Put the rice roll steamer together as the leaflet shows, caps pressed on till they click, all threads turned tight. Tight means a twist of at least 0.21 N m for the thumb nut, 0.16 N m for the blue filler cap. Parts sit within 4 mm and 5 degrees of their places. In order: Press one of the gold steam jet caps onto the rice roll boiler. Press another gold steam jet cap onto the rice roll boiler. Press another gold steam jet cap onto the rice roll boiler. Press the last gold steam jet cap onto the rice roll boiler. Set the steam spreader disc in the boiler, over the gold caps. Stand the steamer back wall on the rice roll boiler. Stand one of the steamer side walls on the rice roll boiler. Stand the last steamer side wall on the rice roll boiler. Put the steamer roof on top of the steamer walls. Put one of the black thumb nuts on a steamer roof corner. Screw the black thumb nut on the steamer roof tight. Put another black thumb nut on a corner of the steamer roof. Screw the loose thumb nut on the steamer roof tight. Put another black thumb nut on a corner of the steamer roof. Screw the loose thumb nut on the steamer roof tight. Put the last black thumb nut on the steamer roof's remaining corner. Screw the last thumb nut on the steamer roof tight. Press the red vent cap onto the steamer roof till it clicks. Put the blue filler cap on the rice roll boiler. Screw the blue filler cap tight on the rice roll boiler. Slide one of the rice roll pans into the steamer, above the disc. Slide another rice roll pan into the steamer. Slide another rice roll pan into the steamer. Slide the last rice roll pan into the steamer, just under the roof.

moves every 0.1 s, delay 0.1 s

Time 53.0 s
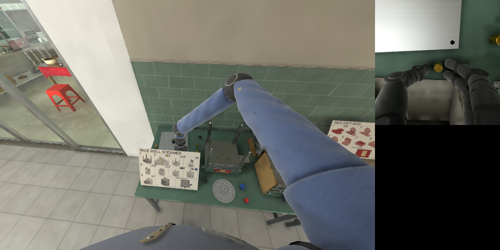C546 R488738386500600500600500491032t500472676i515526678m485526678e554566367

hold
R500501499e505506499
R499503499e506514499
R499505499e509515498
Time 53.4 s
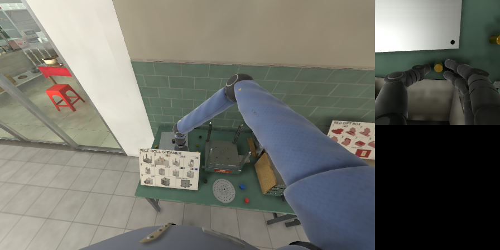C546 R489738386500600500600500491032t500472676i515526678m485526678e555566368

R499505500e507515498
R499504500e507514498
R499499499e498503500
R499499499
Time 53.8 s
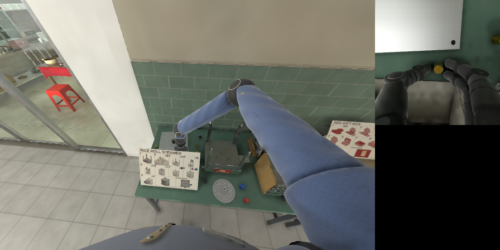C546 R488740386501600500600499491032t500473676i515526678m485526678e558571367

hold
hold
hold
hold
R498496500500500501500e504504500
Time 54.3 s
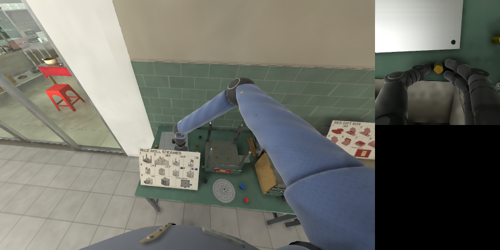C546 R488739386501600500600499491032t500472676i515527678m485527678e557570367

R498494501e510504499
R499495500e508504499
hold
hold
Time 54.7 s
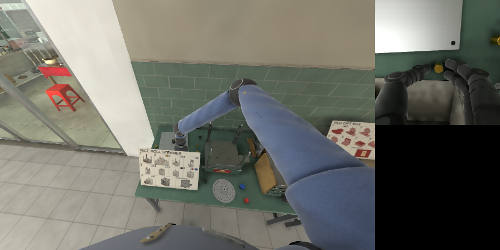C546 R488738386500600500600500491032t500472676i515527678m485527678e560571367

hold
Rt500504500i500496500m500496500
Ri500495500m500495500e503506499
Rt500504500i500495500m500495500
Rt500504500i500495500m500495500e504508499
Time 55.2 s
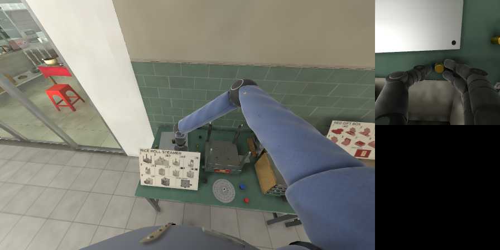C546 R488738386500600500600500491025t500476676i515523678m485523678e561572367

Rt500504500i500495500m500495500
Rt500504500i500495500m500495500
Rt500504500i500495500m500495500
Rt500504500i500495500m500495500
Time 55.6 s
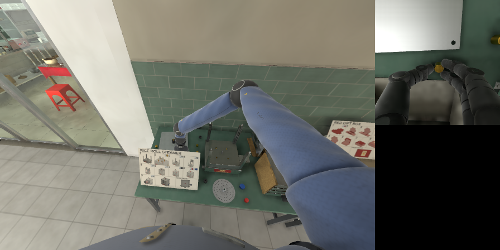C546 R488738386500600500600500491015t500480676i515518678m485517678e562573367

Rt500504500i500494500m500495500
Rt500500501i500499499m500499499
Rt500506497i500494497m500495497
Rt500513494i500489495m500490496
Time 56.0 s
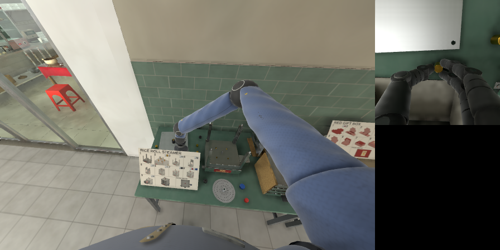C546 R488738386500600500600500491011t500481677i515516679m485515678e562573367

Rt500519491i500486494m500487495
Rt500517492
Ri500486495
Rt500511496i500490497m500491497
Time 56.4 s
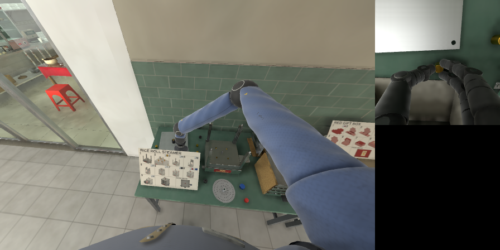C546 R488738386500600500600500491007t500484675i515514678m485513677e562573367

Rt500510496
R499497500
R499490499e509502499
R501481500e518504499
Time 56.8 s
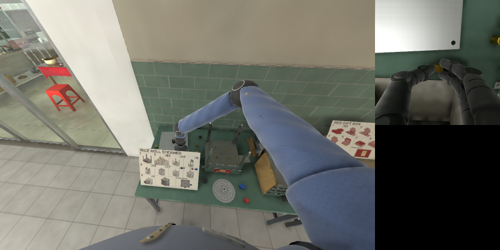C546 R488738386500600500600500491008t500484676i515514678m485513678e562573367

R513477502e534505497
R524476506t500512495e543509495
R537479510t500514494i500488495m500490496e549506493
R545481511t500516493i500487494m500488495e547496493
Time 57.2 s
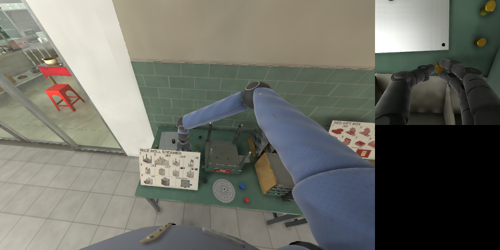C546 R495728388500600500600500491008t500484676i515514678m485513678e575574366

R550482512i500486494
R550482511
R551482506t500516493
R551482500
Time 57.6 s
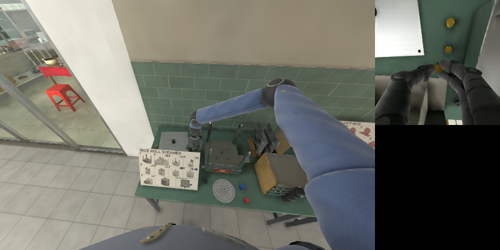C546 R516722393500600500600500491007t500484676i515514678m485513678e594569363

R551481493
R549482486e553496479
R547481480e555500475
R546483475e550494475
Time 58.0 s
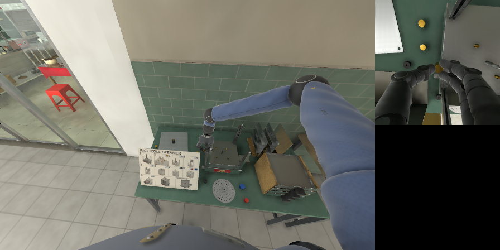C546 R537714390499600500600501491007t500484676i515514678m485513678e615563356

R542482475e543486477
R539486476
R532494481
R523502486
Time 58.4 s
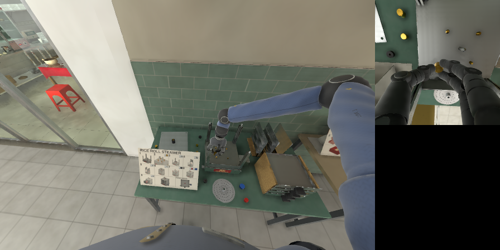C546 R555707380499600501600501491007t500484676i515514678m485513678e634559346

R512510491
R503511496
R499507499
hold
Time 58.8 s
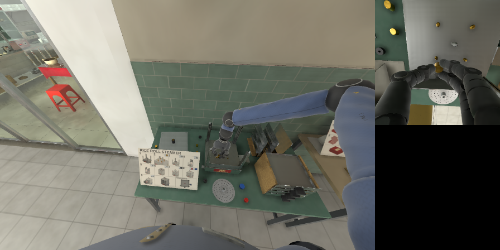C546 R559712377500600500600500491007t500484676i515514678m485513678e639560342

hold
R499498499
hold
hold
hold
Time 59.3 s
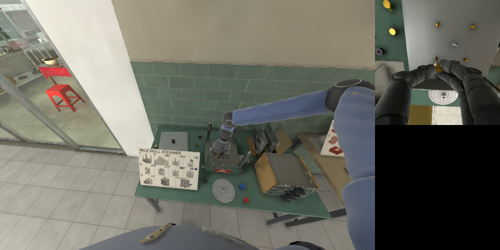C546 R560712377500600500600500491007t500484676i515514678m485513678e639561343

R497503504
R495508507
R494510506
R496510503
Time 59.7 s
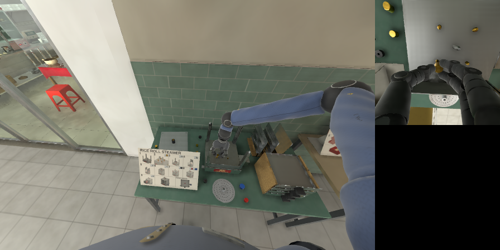C546 R559715379500600500600500491007t500484676i515514678m485513678e638562344

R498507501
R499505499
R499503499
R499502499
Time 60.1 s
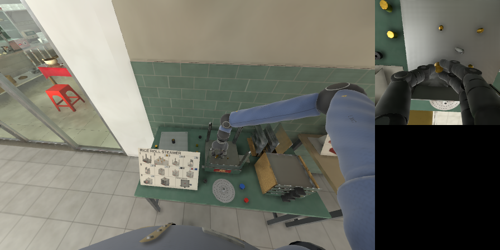C546 R558718380500600500600500491007t500484676i515514678m485513678e636565344

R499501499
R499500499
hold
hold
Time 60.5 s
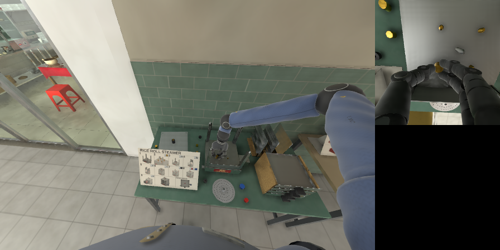C546 R558719380500600500600500491007t500484676i515514678m485513678e636566344

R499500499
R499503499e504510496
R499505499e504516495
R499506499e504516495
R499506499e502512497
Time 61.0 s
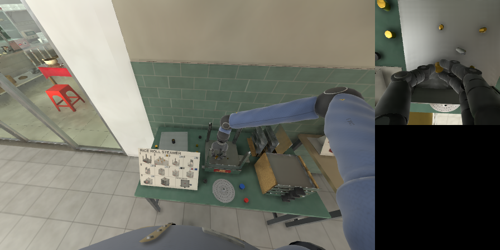C546 R558721380500600500600500491007t500484676i515514678m485513678e637569343

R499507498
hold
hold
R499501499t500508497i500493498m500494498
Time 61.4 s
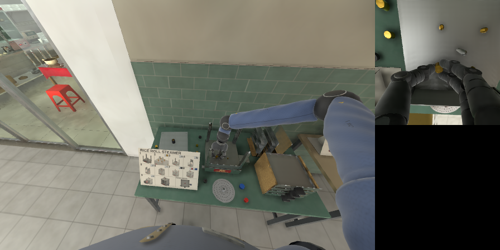C545 R558721381500600500600500491007t500484676i515513677m485513677e637571343

R499498500t500499500i500499500m500499500
R499497500t500499500i500501500m500501500
Rt500498500i500503500m500503500
Rt500497500i500504500m500504500
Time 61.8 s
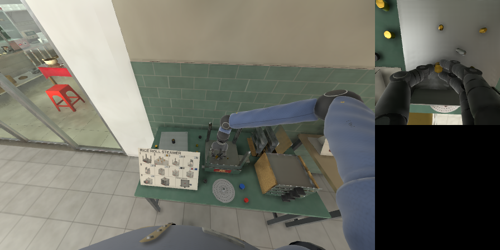C546 R558721380500600500600500491010t500481676i515514678m485514678e637571343

Rt500492500i500510500m500510500
Rt500491500i500510500m500512500
Rt500495500
R498497499t500498500i500504500m500505500
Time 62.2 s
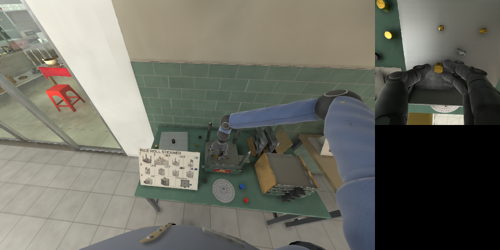C546 R558721380500600500600500491028t500473676i515524678m485524677e637571343

R498489499t500499500
R498480499
R494473502500504500500
R488474506500509500500
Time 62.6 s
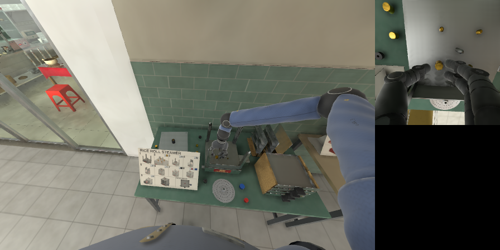C546 R558715380500600500600500490032t500472676i515526678m485527677e638568342

R475485514500522500500
R464499520500534499500
R457509524499540499500e463523520
R454512526500541500500
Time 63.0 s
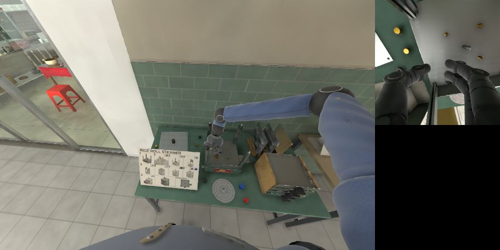C546 R546711387500600500589500455032t500472676i515526678m485527677e632569346

R454512526500541500500
R456512524500541500500
R460514522501538499500
R466520519501533499500
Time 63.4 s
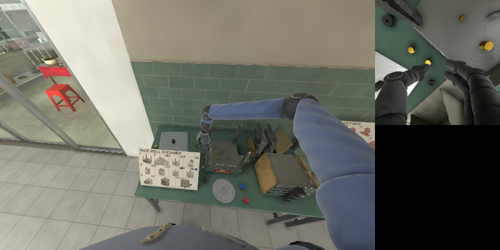C546 R528717398499600499549499413032t500472676i515526678m485527677e616580353

R478525511501520500500
R489528505501508500500
R497523501
R499516499
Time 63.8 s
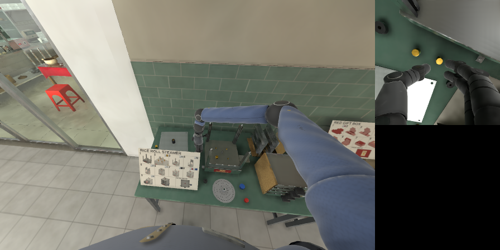C546 R521728402500600499525499403032t500472676i515526678m485527677e604591355

R500507499
hold
hold
hold
hold
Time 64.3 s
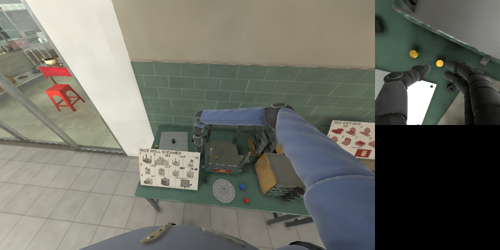C546 R521731402500600500526500403032t500472676i515526678m485527677e603594355

hold
R500499499
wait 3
R501506499
R502514498e496507499
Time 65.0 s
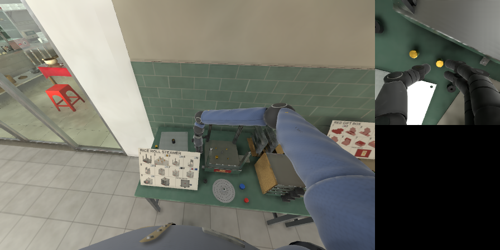C546 R521731402500600500526500403032t500472676i515526678m485527677e603594355

R503516498
R501512499
R501507498
hold
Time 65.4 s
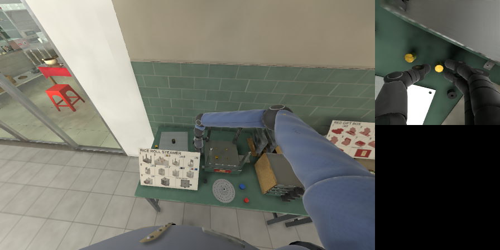C546 R522738402500600500526500403032t500472676i515526678m485527677e602597354

hold
hold
Rt500504500i500496500m500496500
hold
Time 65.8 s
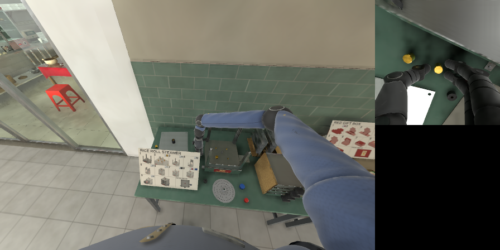C546 R522738402500600500526500403032t500472676i515526678m485527677e602597354

Rt500504500i500496500
Rt500504500i500496500m500496500
Rt500504500i500496500
Rt500504500i500496500m500496500
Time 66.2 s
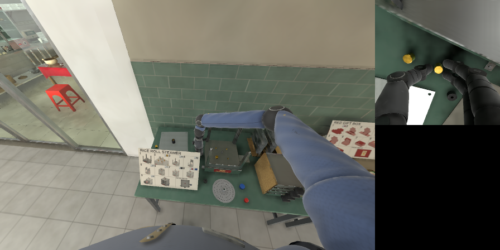C546 R522738402500600500526500403022t500477676i515521678m485522677e602597354

Rt500504500i500496500m500496500
Rt500504500i500496500
Rt500504500i500496500m500496500
Rt500499500i500496500
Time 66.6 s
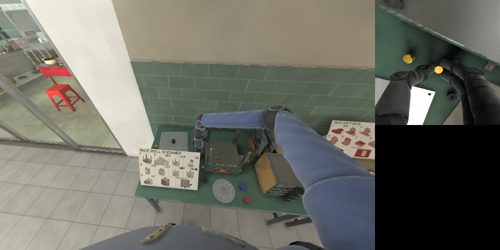C546 R522738402500600500526500403013t500482676i515516678m485518678e602597354

Ri500496500m500501500
Ri500496500
Ri500495500
Ri500495500
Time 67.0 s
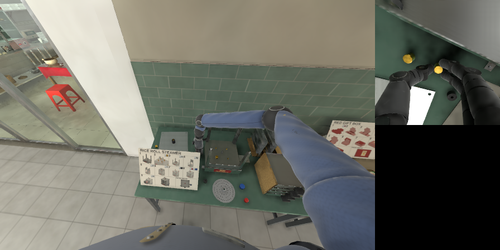C546 R522738402500600500526500403013t500480676i515512678m485519678e602597354

Rt500503499i500498499m500498500
Rt500508497i500496497m500494498
Rt500509497
Ri500496498m500494498
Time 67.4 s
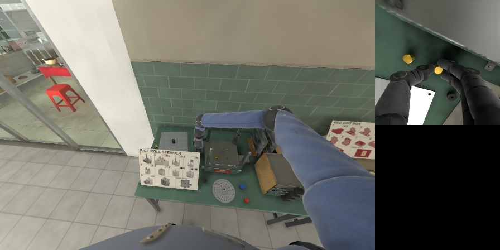C546 R522738402500600500526500403008t500483676i515509677m485518678e602597354

Rt500508497i500496498m500492497
Rt500509496i500495498m500490496
hold
Rt500509497
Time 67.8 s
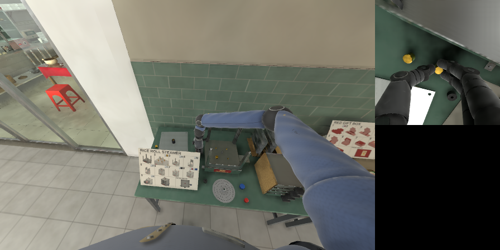C546 R522738402500600500526500403006t500484675i515507676m485518677e602597354

Ri500496499
R499493499
R499485499t500510496m500489496
R501474500
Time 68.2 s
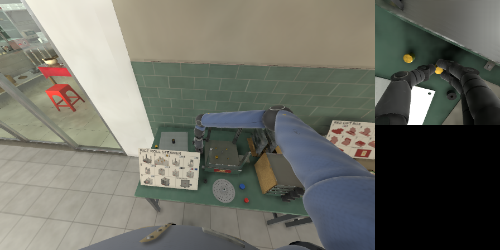C546 R522737402500600500526500403006t500484675i515507676m485518677e603597354

R504465499500501500500
R507457499500502500500t500511495i500495498m500488496
R510451498500502500500t500513495i500494498m500487496
R513448499500502500500t500514494i500493497m500485495
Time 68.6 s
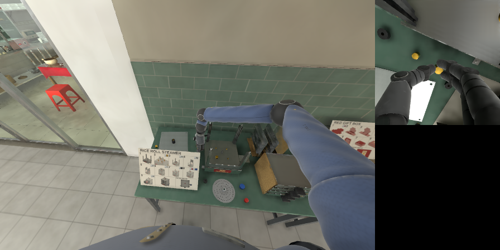C546 R525722402500600501524501403005t500485675i515507676m485518677e608589354

R513447499499502500500t500515494i500493497m500484494e519468499
R513446499499502500500m500482493
R513445499499502499500i500496499m500481493
R514446498499502499500
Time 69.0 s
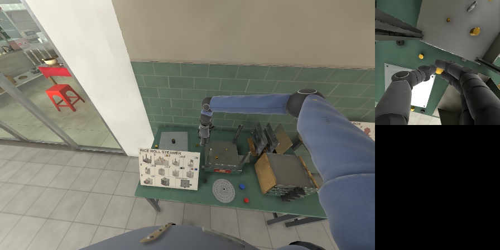C546 R531700402499600501521501402002t500486675i515503675m485518678e618576353

R514445499499503500500
R515446498499503500500
R518447499499503499500t500515494i500498500m500480492e519469491
R526461498499502499500e519464490
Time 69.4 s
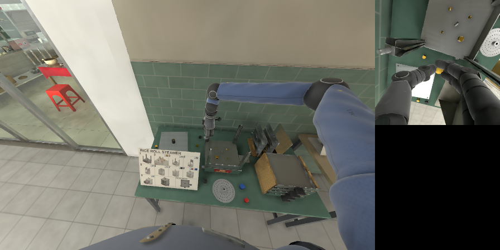C546 R537677401499600501517501402002t500486675i515503675m485518678e627563350

R539482498499503499500e523460487
R542507498499503500500t500513494i500499499m500481492e522472486
R535528498499503500500t500514493m500480492e518501489
R522542499t500515493i500498499m500479491
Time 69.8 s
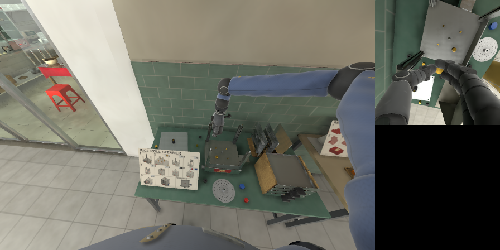C546 R553673401500600501513501401002t500486676i515503676m485518678e635549345

R509552499500502500500e499533501
R501552500501503500500t500513494i500499500m500480492e493531504
R498550499t500515493i500498499m500479491
R497544499501502500500e495536500
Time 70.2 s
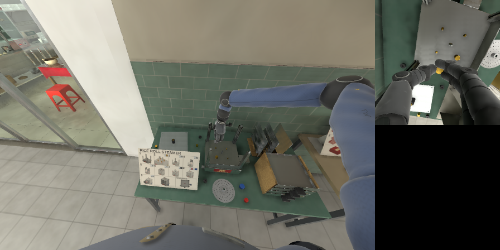C546 R557695401500600500510500400002t500486675i515503676m485518678e636559344

R499537498e496534499
R499528499i500499500e495525500
R498519499
R498510499
